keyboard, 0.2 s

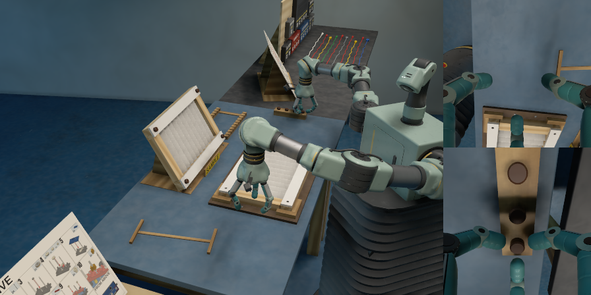R 393 1034 2150, 0 100 0, 77 0 63, 30, tips 0 -23 133, 20 11 132, -20 12 133. L 87 855 1163, 0 100 0, -96 0 -29, 68, tips 0 42 147, 37 -21 146, -36 -21 146. Base. Camera 1886, 0 50 87, 100 0 0

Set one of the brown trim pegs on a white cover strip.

R> f2
